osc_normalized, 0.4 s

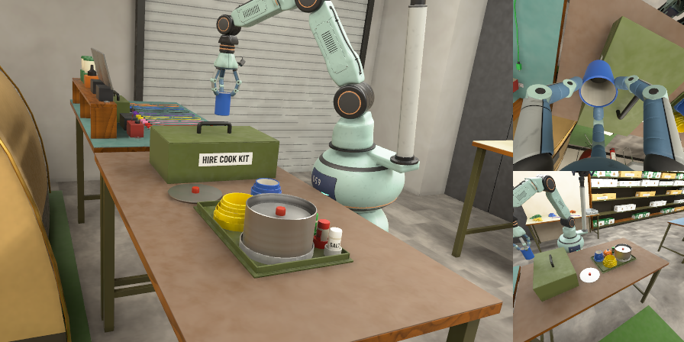R 299 -401 279, 0 0 -100, 16 99 0, 54, tips 0 -35 146, 30 17 146, -31 18 146. Base. Camera 994 1250 490, -45 -85 -28, -89 44 9

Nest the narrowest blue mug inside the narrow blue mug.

[-0.167, 0.539, 0.085, 0.000, 0.000, 0.000, 0.44, 0.000, 0.000, 0.000, 0.000, 0.000, 0.000, 0.000, 0.000, 0.000, 0.000, 0.000, 0.000]
